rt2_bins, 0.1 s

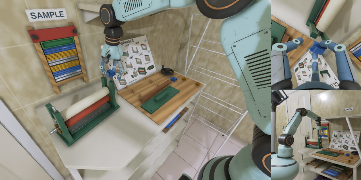R 581 72 212, 14 2 -99, 98 16 14, 45, tips 0 -47 146, 21 9 147, -20 9 146. Base. Camera 102 371 524, 57 -56 -60, -68 -73 3

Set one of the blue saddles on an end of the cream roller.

0 128 133 126 128 128 128 200 128 128 128 128 128 128 128 128 128 128 128 128
